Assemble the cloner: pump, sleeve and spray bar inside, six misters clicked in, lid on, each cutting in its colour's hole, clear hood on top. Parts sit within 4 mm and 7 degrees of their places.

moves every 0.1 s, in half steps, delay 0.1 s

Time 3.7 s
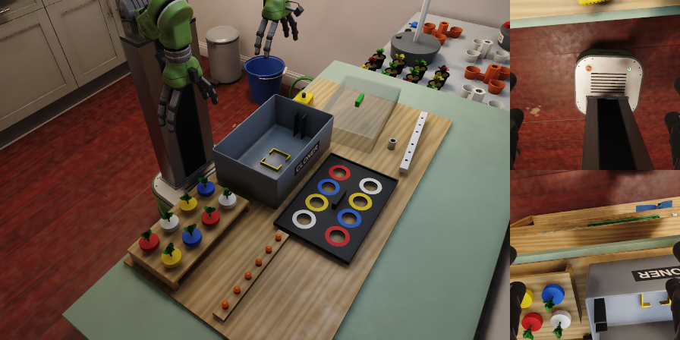C545 R450649450500600500566500575126t518426647i518574647m482574647r482426647e415613513 L510649536500600500434500425126t518574647i518426647m482426647r482574647e475614598

hold
hold
hold
R517502517500510500500t500502500i500498500m500498500r500502500 L511500506500490500500t500498500i500502500m500502500r500498500
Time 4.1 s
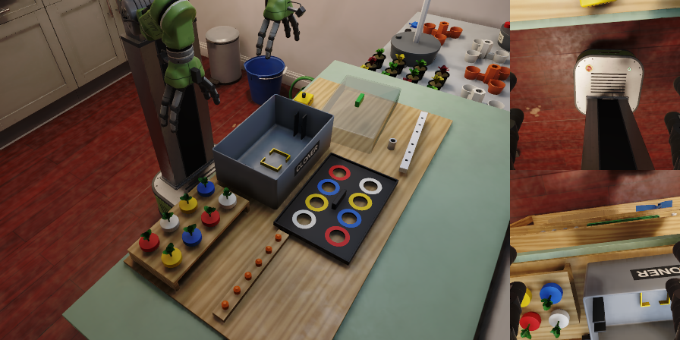C545 R451649450500600500566500575126t518426647i518574647m482574647r482426647e416613513 L511649536500600500434500425126t518574647i518426647m482426647r482574647e475614598

R539506535500520500500t500508500i500492500m500492500r500508500 L527502511500478500500t500492500i500508500m500508500r500492500
R558510552500528500500t500512500i500488500m500488500r500512500 L539500515500468500500t500488500i500512500m500512500r500488500
R568512562500534500500t500511500i500489500m500489500r500511500 L545500518500464500500t500489500i500511500m500511500r500489500
R571514568500536500500t500508499i500490499m500490499r500511499 L549500520500460500500t500492500i500511500m500511500r500489500
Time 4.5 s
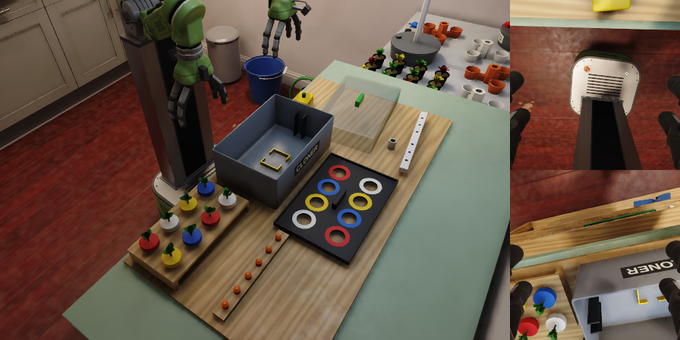C545 R458651456500600500575500567115t518434647i518565647m482565647r482435647e417615515 L515650537500600500445500417116t518566647i518434647m482434647r482566647e476615597

R569512567500536500500t500505500i500489500m500489500r500511500 L548500518500460500500t500495500i500511500m500511500r500489500
R569512567501536499500t500505500i500489500m500489500r500511500 L546500517499460499500t500495500i500511500m500511500r500489500
R571512565500538497500t500506500i500488500m500488500r500512500 L546500517500462497500t500494500i500511500m500511500r500489500
R571514565500538497500t500508500i500489500m500489500r500511500e524510505 L548502518501462499500t500493500i500511500m500511500r500489500
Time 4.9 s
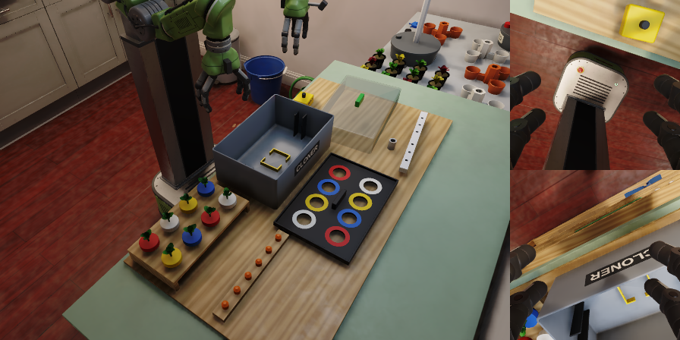C545 R473654470499600500590501545093t518443647i518552647m482552647r482448647e420619518 L526650541499600500471499404093t518556647i518448647m482448647r482552647e479615595

R571514565501536499500t500508500i500496500m500496500r500505500e525500506 L548500518501460499500t500492500i500511500m500511500r500489500
R571514565501536499500t500509500i500495500m500495500r500505500e530496505 L546500517499460499500t500492500i500505500m500505500r500495500
R571514565501538499500t500509500i500496500m500496500e532498505 L546500517499462499500t500491500i500504500m500504500r500495500
R571516565500538497500t500501500i500493499m500493499r500506499e535498505 L545500518500462500500t500491500
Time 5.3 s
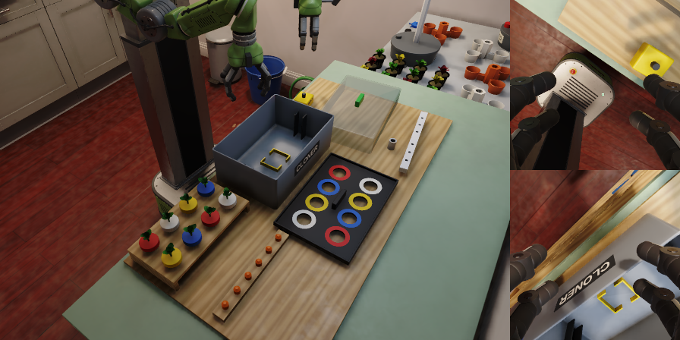C545 R488657483499600500598501519073t518454647i518543647m482543647r482458647e425619519 L536650544500600500500500400071t518547647i518460647m482460647r482540647e483616593

R571520565500538497500t500515498i500473495m500473495r500527495e539506507 L545500518501460499500t500498500i500509499m500509499r500491499e514496495
R569526564500538497500t500501500i500498500m500498500r500502500e523506503 L546500517501460499500t500485497i500527494m500527494r500474494e527500491
R569532564501536499500t500501500i500507501m500507501r500493501e520498506 L546500517500460500500t500497500i500503500m500503500r500498500e531504489
R571538562501536499500e521492505 L548500518499460499500t500501500i500491501m500491501r500509501e530502491
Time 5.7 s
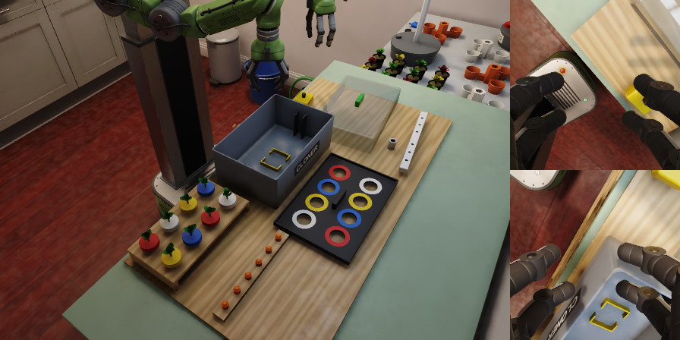C545 R503662497499600499600501492045t518465646i518526645m482526645r482474645e433620520 L546651548500600500528500404050t518537646i518471645m482471645r482528645e488615591

R572544564501536499500e524492505 L548500518500460497500t500505501e527496494
R569550564500536500500e524494508 L546500517501462499500e528490492
R568552560500536500500e527494508 L545500515500462500500e530488494
R561548552501532499500e530496508 L545500515500460500500e530488494
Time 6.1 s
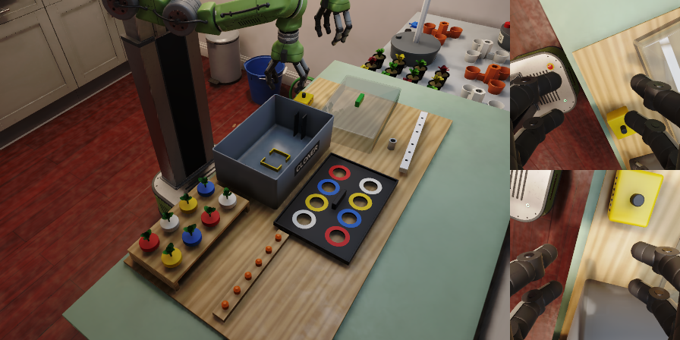C545 R518671510499600500594501466061t518461646i518539647m482539647r482461647e443617523 L557651551500600500554500416058t518537647i518463646m482463646r482536646e495614589

R549538542501526499500 L543500517500462497500e528488495
R531522526501516499500e524502505 L539498515500466497500e527490496
R512510510500508497500e510500502 L531498512500472497500e524494496
R501502501 L518498507501482499500e517496498
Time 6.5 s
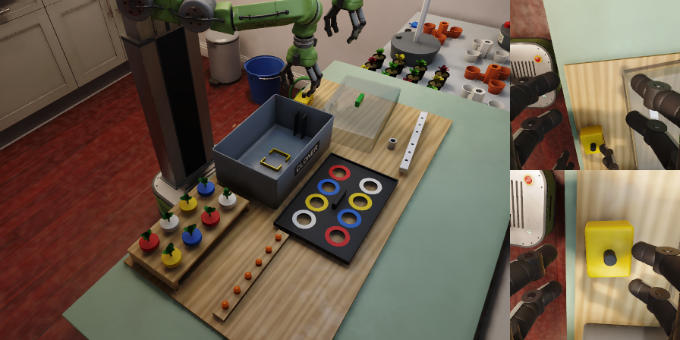C545 R529679519499600500586501449062t518461646i518539647m482539647r482461647e452616526 L566652554500600500575500434059t518537647i518463646m482463646r482537646e501612588

L506498503500492500500e509496497
hold
hold
hold
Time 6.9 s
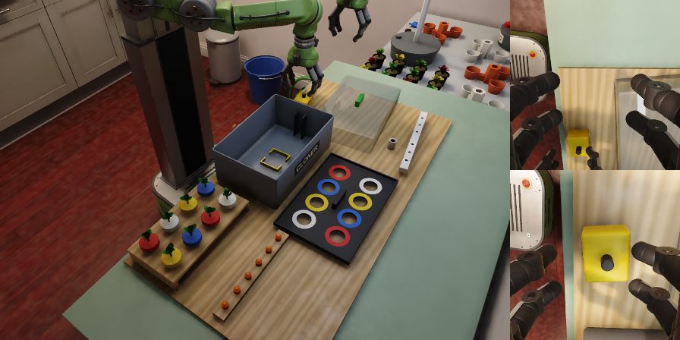C545 R529680520500600500586500448062t518461646i518539647m482539647r482461647e452616526 L569651555500600500580500441059t518537647i518463646m482463646r482537646e503611588

R497498500
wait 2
R494498500 L494496500
R494496500 L493496501
L494496500
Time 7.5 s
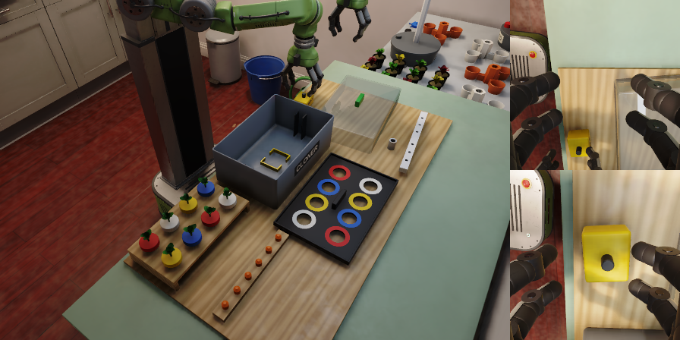C545 R529680520500600500586500448062t518461646i518539647m482539647r482461647e452616526 L569651555500600500580500440059t518537647i518463646m482463646r482537646e503611588

hold
hold
hold
R507508490500498500500
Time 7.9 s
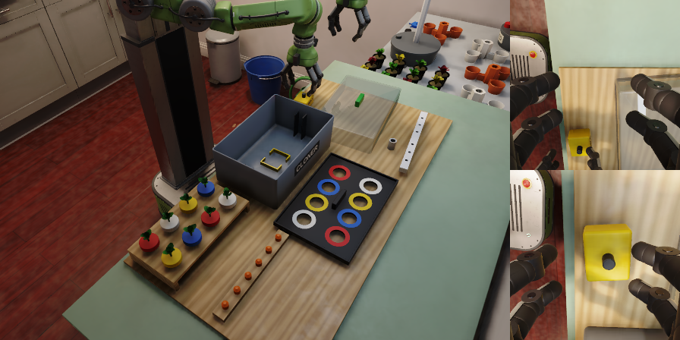C545 R529679520500600500586500448062t518461646i518539647m482539647r482461647e452616526 L569651555500600500580500440059t518537647i518463646m482463646r482537646e503611588

R516520485500496500500
R513536488500496500500
R503544494
R497534500
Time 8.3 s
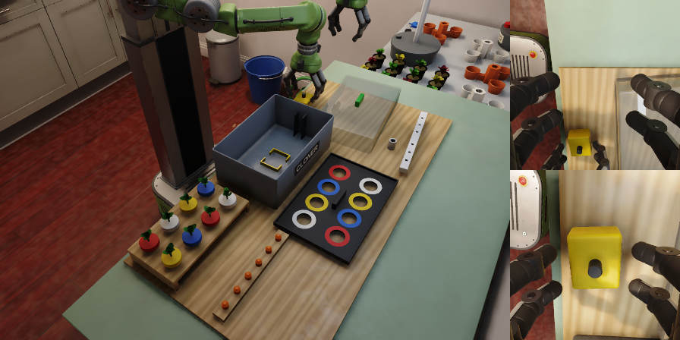C545 R532685517499600500587501450062t518461646i518539647m482539647r482461647e455616525 L569651555500600500580500440059t518537647i518463646m482463646r482537646e503611588

R497516500
hold
hold
hold
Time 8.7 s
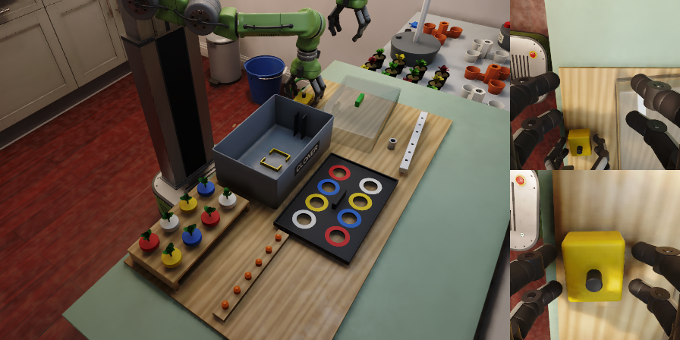C545 R532689517500600500587500450062t518461646i518539647m482539647r482461647e455618525 L569651555500600500580500440059t518537647i518463646m482463646r482537646e503611588

hold
R497500500t500506500i500494500m500494500r500506500 Lt500494500i500505500m500505500r500495500
R496500501t500511500i500489500m500489500r500511500 Lt500489500i500511500m500511500r500489500
R496500501t500506499i500491499m500491499r500509499 Lt500488500i500512500m500512500r500488500
Rt500501500i500499500m500499500r500501500 Lt500496500i500508500m500508500r500492500
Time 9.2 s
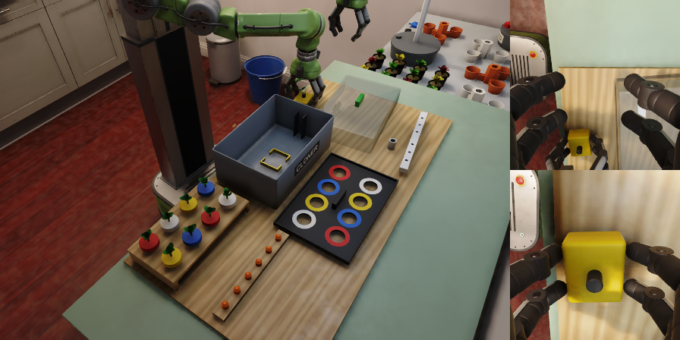C545 R532689517500600500587500450048t518468647i518532647m482532647r482468647e455618525 L569651555500600500580500440044t518529647i518469647m482469647r482530647e503610588

Rt500506499i500492499m500492499r500507499 Lt500493498i500509498m500509498r500491498
Rt500516497i500479495m500480495r500521495 Lt500497500i500502500m500502500r500499500
Rt500523493i500468489m500468489r500532489 Lt500497499i500504499m500504499r500496499
R497494500t500524492i500466488m500467488r500533488 Lt500490497i500515495m500515495r500485495
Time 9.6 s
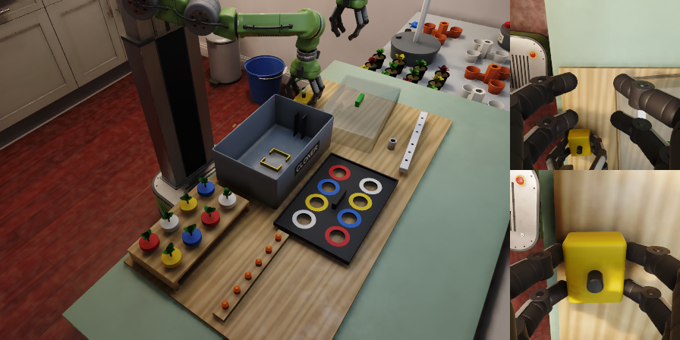C545 R532689518500600500587500450045t518470646i518531646m482530646r482470646e455619525 L569651555500600500580500440030t518522646i518477646m482477646r482523646e503611588

R497476500t500523492i500467488 Lt500499500i500502500m500502500r500498500
R497452500t500522493i500468489m500468489r500531489 Lt500492498i500511497m500511497r500490497
R499428499t500521493i500469489m500469489r500530489 Lt500505502i500493503m500493503r500507503
R497414500i500470489m500470489
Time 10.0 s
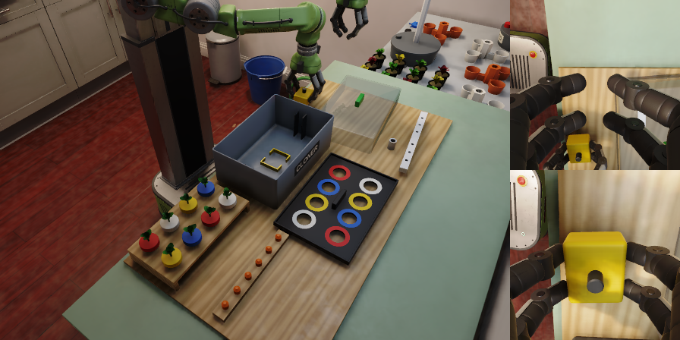C545 R532683517500600500587500450044t518471646i518530646m482530646r482470646e454617525 L569651555500600500580500440014t518516644i518486644m482486644r482514644e503610588

R499404501t500520494m500471490r500529490
R499404501i500470490
R497416500i500471490r500528490
R497434500
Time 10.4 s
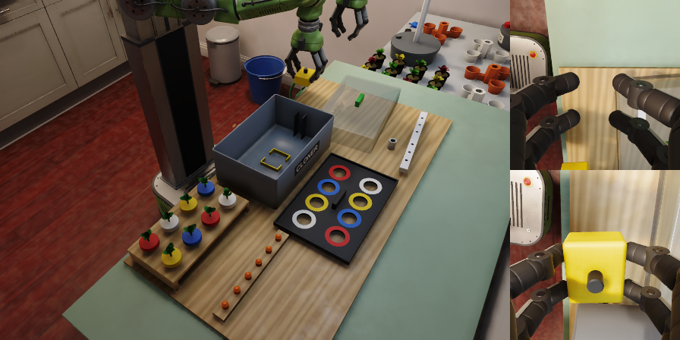C545 R532664518500600500587500450044t518471646i518530646m482530646r482470646e455611525 L569651555500600500580500440027t518522646i518479646m482479646r482521646e503610588

R499456499e507468499 Le501502499
R497478500e504478499
R497492500
L494500500500498500500
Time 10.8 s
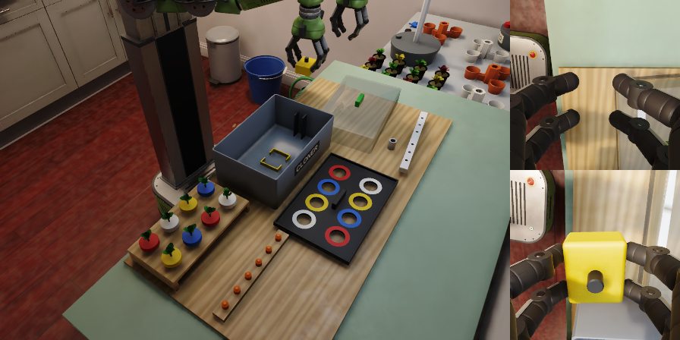C545 R532656517500600500587500450044t518471646i518530646m482530646r482470646e455605525 L569651555500600500580500440027t518522646i518479646m482479646r482521646e503611588

R497496500
L497498500
B501500499
B506498493
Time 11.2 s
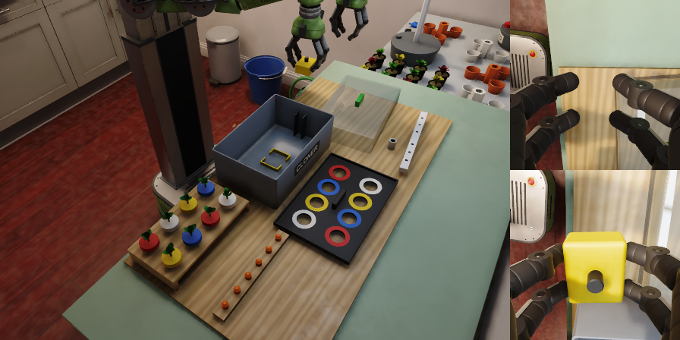C545 R532656518500600500587500450044t518471646i518530646m482530646r482470646e455605525 L569651555500600500581500441027t518522646i518479646m482479646r482521646e503611588

B516495480
B528491466
B537488454
B544486446
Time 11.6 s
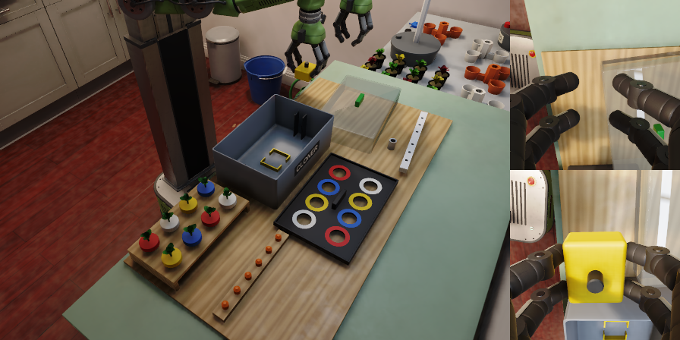C545 R531656505500600499583500444044t518471646i518530646m482530646r482470646e456605518 L571651540500600499577499436027t518522646i518479646m482479646r482521646e506611578

B547484442
B547484442
B541486447
B534489456
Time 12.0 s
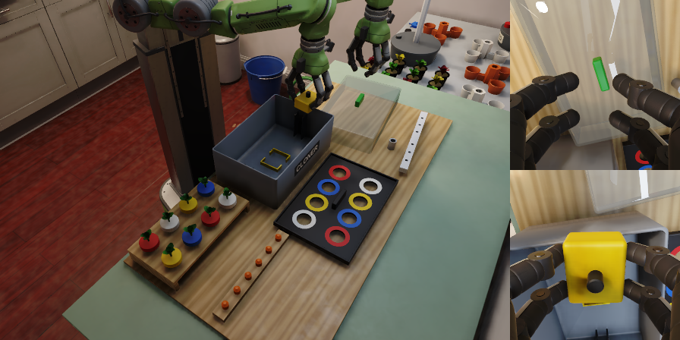C545 R529657471499600500574501433044t518471646i518530646m482530646r482470646e455605496 L573652500499600501566501425028t518522646i518479646m482479646r482521646e515611547

B525492468
B514495482
hold
hold
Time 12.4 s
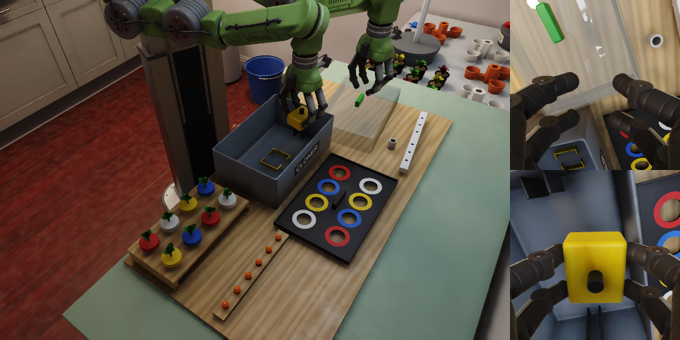C545 R522656451500600500567500426044t518471646i518530646m482530646r482470646e452605483 L569651476500600501558501419028t518522646i518479646m482479646r482521646e516611529

hold
hold
hold
hold
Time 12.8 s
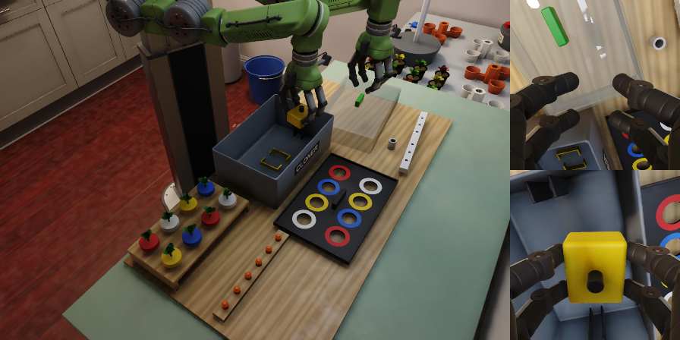C545 R522656454500600500567500426044t518471646i518530646m482530646r482470646e452605483 L570651478500600500559500419028t518522646i518479646m482479646r482521646e517611529

hold
hold
hold
hold
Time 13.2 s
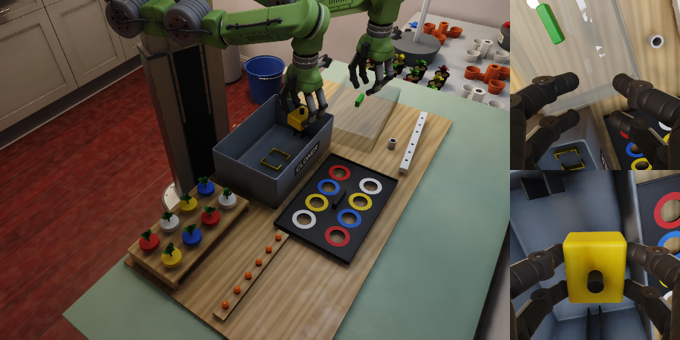C545 R523656452500600500567500426044t518471646i518530646m482530646r482470646e452605483 L570651476500600500559500419028t518522646i518479646m482479646r482521646e517611529

R483514500500496500500
R468534495500490500500
R454554492500486500500
R445562492500484500500
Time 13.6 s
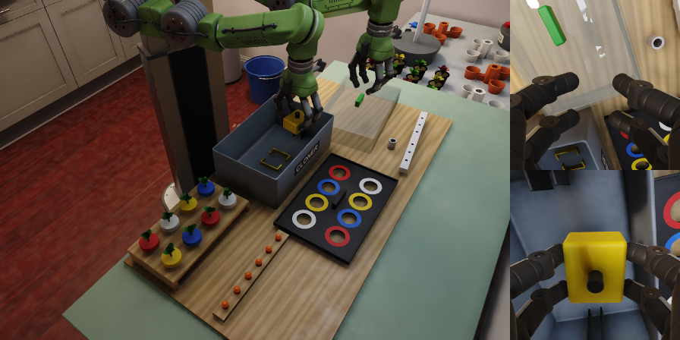C545 R519661452500600500570500429044t518471646i518530646m482530646r482470646e450607484 L570651477500600500559500419028t518522646i518479646m482479646r482521646e517611529

R438568493500482500500
R439568494500482500500
R449560496500484500500
R460548496499488499500
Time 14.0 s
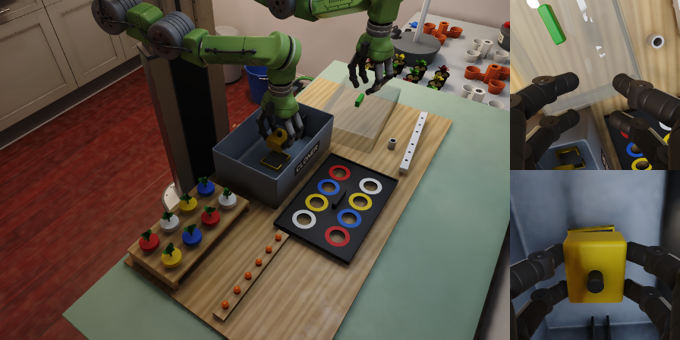C545 R507676450500600500579500438044t518471646i518530646m482530646r482470646e440616486 L570651477500600500559500419028t518522646i518479646m482479646r482521646e517611529

R477530497
R490516498500498500500
hold
hold
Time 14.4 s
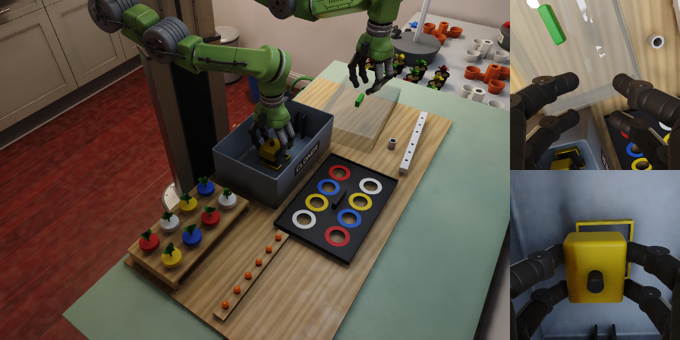C545 R503682450500600500581500442044t518471646i518530646m482530646r482470646e435620487 L570651477500600500559500419028t518522646i518479646m482479646r482521646e517611529

hold
hold
R506498497499498501500
R514500492
R513510493499498501500
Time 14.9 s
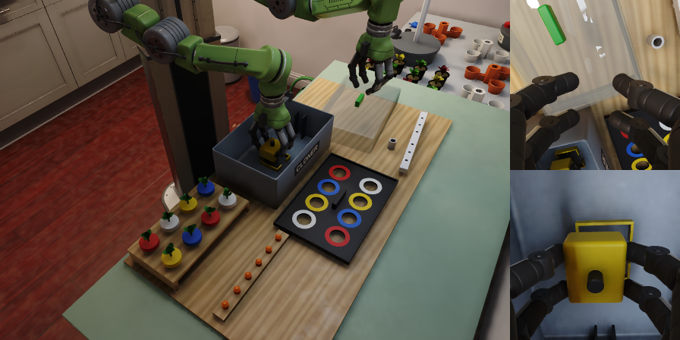C545 R504682449500600500582500442044t518471646i518530646m482530646r482470646e436619487 L570651477500600500559500419028t518522646i518479646m482479646r482521646e517611529

R503522497
R499530501e501506499
R496526501e501504499
R496514501
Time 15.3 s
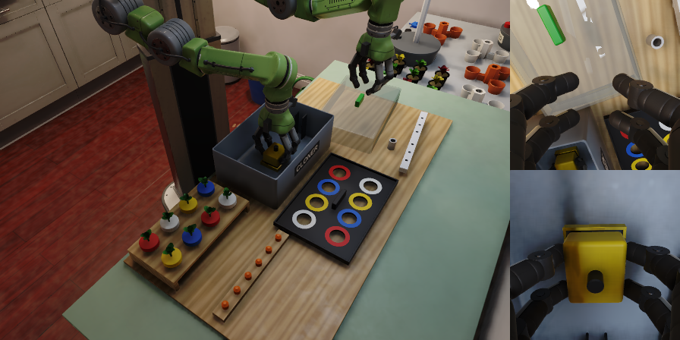C545 R506685448499600499582501443044t518471646i518530646m482530646r482470646e438620486 L570651477500600500559500419028t518522646i518479646m482479646r482521646e517611529

hold
hold
hold
Rt500510497i500485496m500485496r500515496 L503504497499490501500
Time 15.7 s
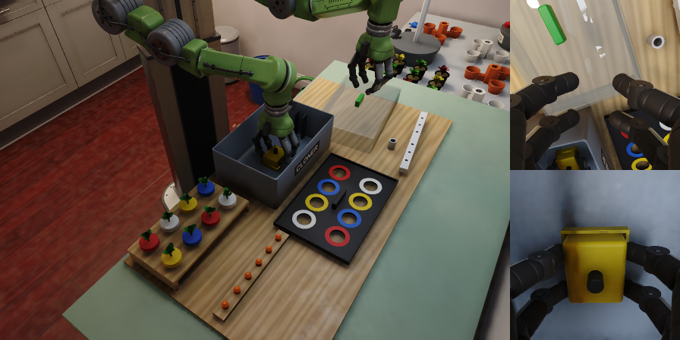C545 R505688448499600499582500443044t518471646i518530646m482530646r482470646e438620486 L570651477500600500559500419028t518522646i518479646m482479646r482521646e517611529

R499498501t500501500i500499500m500499500r500501500e501502499 L506508494500480503500e512496492
Rt500499500i500501500m500501500r500499500e501500499 L510512493500470506500e516500490
Rt500499500i500501500m500501500r500499500 L513514490497464506500e517504492
Rt500498500i500501500m500501500r500499500e501498499 L514518492497462506500e519514491
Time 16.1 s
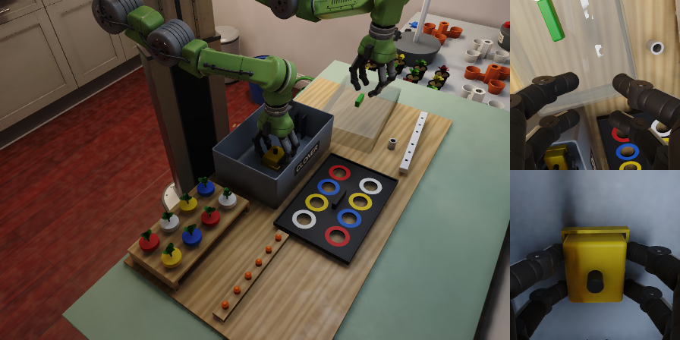C545 R505688448499600499582500443048t518469647i518532647m482532647r482468647e438620486 L571653476497600500568502427028t518522646i518479646m482479646r482521646e519610527

R497494500t500498500i500502500m500502500r500498500 L514516492497462506500
R496470498500498500500t500494500i500506500m500506500r500494500 L513514490496462507500
R492444494500494500500t500495500i500505500m500505500r500495500 L513514490494462506500
R482436481499482501500t500497500i500503500m500503500 L513514493496462504500
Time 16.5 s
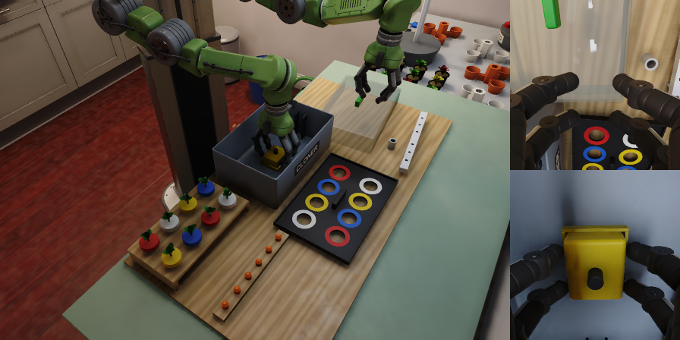C545 R505686448499600499582500443053t518466647i518535647m482534647r482466647e438620486 L574657473493600496586504449028t518522646i518479646m482479646r482521646e523613526

R470442468497468503500r500499500 L512516492496462504500
R466450461496462501500 L510516490494462503500
R464456460496462501500 L513516490494462503500
R464460460494462503500 L514516492494462503500
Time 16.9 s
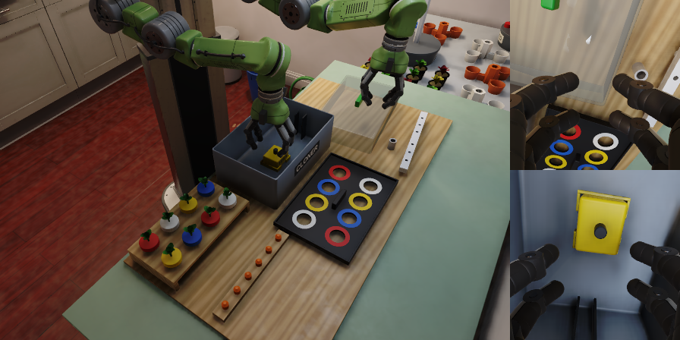C545 R501674442499600497592500460059t518463647i518537647m482537647r482463647e435615485 L578661471491599491596506474028t518522646i518479646m482479646r482521646e525618525

R466462461496462504500 L514514492494462503500
R467464460494462503500 L512514492493462501500
R466466461496462501500e489496491 L512516492493462501500e500512503
R464468462496462501500 L512516492493462501500
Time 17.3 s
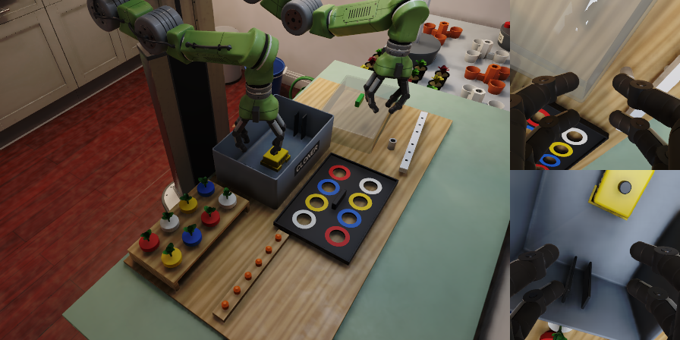C545 R494666433499600493599500487059t518463647i518537647m482537647r482463647e432610484 L581664469493599485600508501028t518522646i518479646m482479646r482521646e527622525

R466470461494462500500 L512516492493462501500
R466474461494462500500 L512516492493462501500
R464476460494462500500 L512516492492462500500
R464478460496462498500 L512516492492462500500
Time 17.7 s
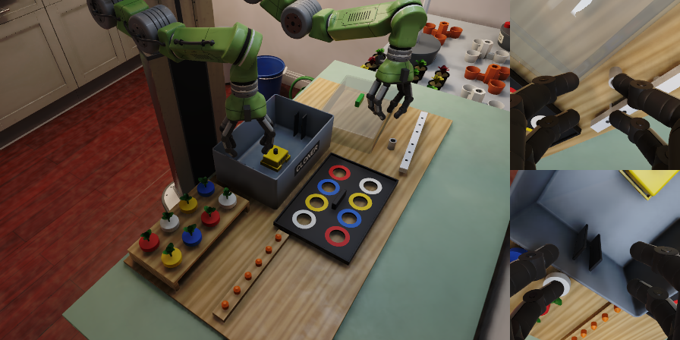C545 R487659425502599490599500515059t518463647i518537647m482537647r482463647e429609483 L584668467496598478595510528028t518522646i518479646m482479646r482521646e527625526

R466480461496462498500 L512516492492462500500
R466482461496464498500 L513514490493464498500
R464484460496462498500 L512516489493462498500
R464484460496462498500 L510516490493462498500
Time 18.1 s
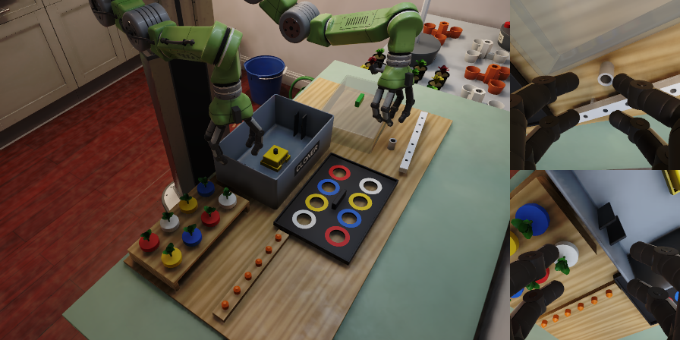C545 R480655416506599488591500541059t518463647i518537647m482537647r482463647e426607481 L587672464503596473584512552028t518522646i518479646m482479646r482521646e526629527

R466484461496462498500 L512516492494462497500
R466484461494462497500 L512516492494464497500
R464484460494462497500 L510516490493464496500
R466482461497464497500 L510516490493462496500
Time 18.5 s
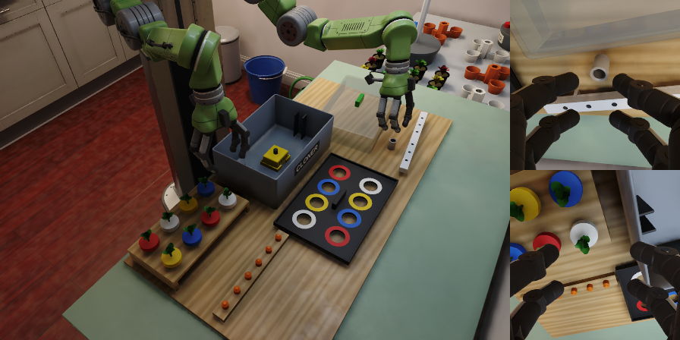C545 R474652408511599487576500565059t518463647i518537647m482537647r482463647e424605478 L591675462512595471567514573028t518522646i518479646m482479646r482521646e524631528

R466482461497464497500 L512516492493462496500
R467486465497466497500 L512514492494468494500
R474488473497472497500 L507514493496474496500
R483492483499484499500 L504510496497482497500
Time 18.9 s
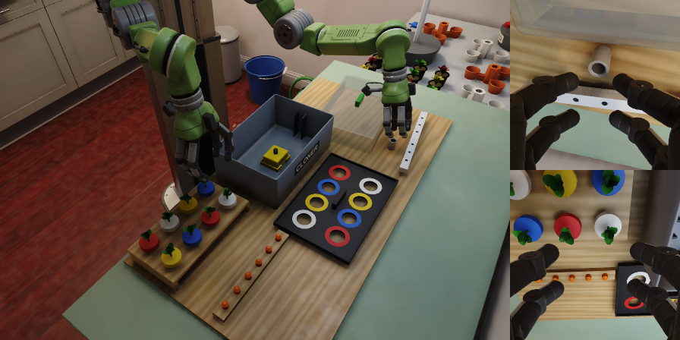C545 R467649399517598489557499582059t518463647i518537647m482537647r482463647e422603474 L593679460522593471547516587028t518522646i518479646m482479646r482521646e522634528

R492496494499492499500 L500508500
hold
hold
hold
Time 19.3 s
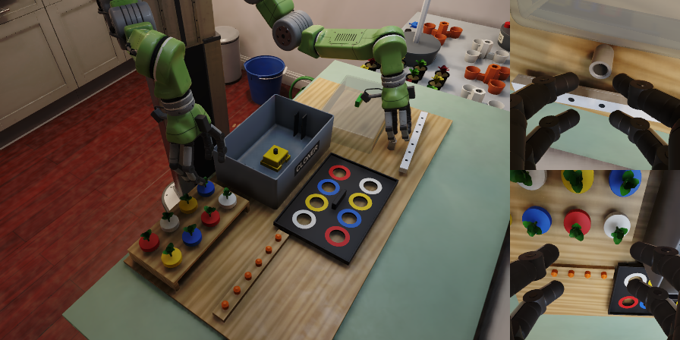C545 R465648397519598490549500587059t518463647i518537647m482537647r482463647e421602472 L594681459526593472540516590028t518522646i518479646m482479646r482521646e521634528

hold
hold
hold
L501514501
L501528501
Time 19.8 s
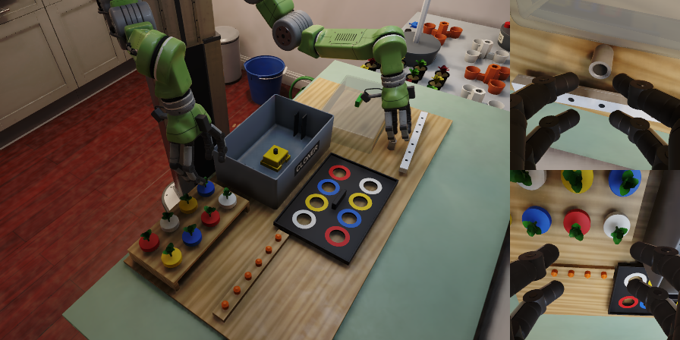C545 R465648397519598490550500587059t518463647i518537647m482537647r482463647e421602472 L594681459526593472540516590028t518522646i518479646m482479646r482521646e521634528

L501532501
R499498501 L500526503
L499514501
L497506503
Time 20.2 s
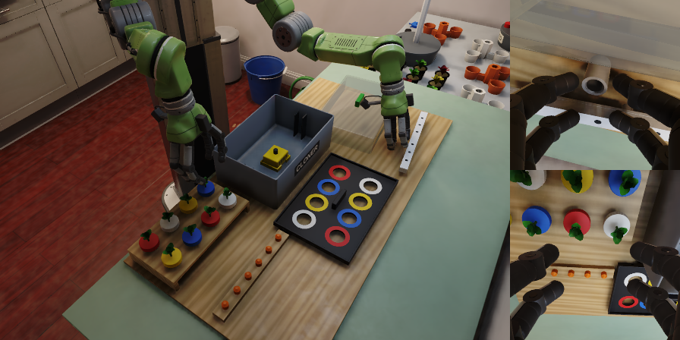C545 R465648397519598490550500587059t518463647i518537647m482537647r482463647e421602472 L595687459526593472540516590028t518522646i518479646m482479646r482521646e521635528

hold
hold
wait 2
L500498500
hold
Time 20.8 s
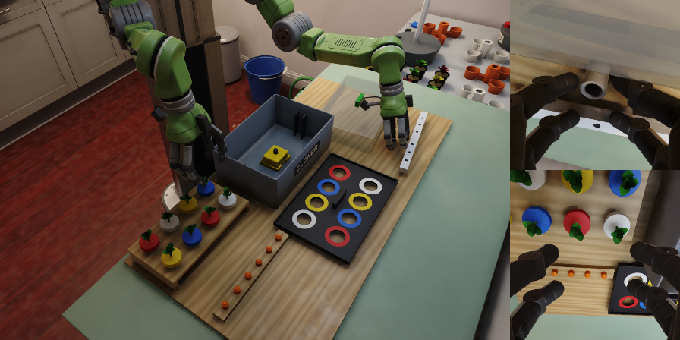C545 R465648397519598490550500587059t518463647i518537647m482537647r482463647e421602472 L595688459526593472540516590028t518522646i518479646m482479646r482521646e521636528

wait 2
Rt500506500i500494500m500494500r500506500 Lt500496500i500504500m500504500r500496500
Rt500511500i500489500m500489500r500511500
Rt500512500i500488500m500488500r500512500 Lt500495500i500505500m500505500r500496500
Rt500512500i500488500m500488500r500512500 Lt500496500i500505500m500505500r500496500
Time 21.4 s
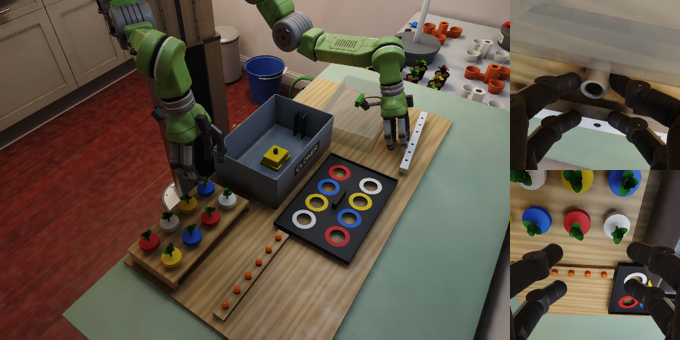C545 R465648397519598490550500587049t518468647i518533647m482532647r482468647e421602472 L595688459526593472540516590022t518519646i518481646m482481646r482519646e521635528

Rt500503499i500495499m500495499r500505499 Lt500497499i500504499m500504499r500496499
Rt500507498i500490497m500490497r500510497 Lt500494497i500510496m500509496r500491496
Rt500502500i500497500m500497500r500503500 Lt500490496i500516493m500513494r500486494
Rt500503499i500496499m500496499r500504499 Lt500490496m500511495
